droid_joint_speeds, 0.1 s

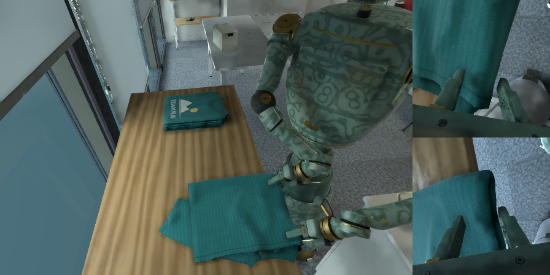R joints 62 -14 -117 71 95 -122 91, 332 9 823, 27 -51 -82, -70 48 -53, 48. L joints 29 42 -51 88 83 -56 -90, 458 185 822, 25 -51 -82, -70 49 -52, 48. Torso joints 415. Base. Camera 898 276 1617, -46 -58 -68, -76 65 -4

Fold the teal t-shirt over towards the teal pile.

[0.09, 0.07, 0.09, 0.23, 0.13, -0.02, 0.05, 0.54, 0.08, 0.11, -0.06, 0.18, 0.01, -0.26, 0.33, 0.54, 0.000, 0.000, 0.000, 0.00]
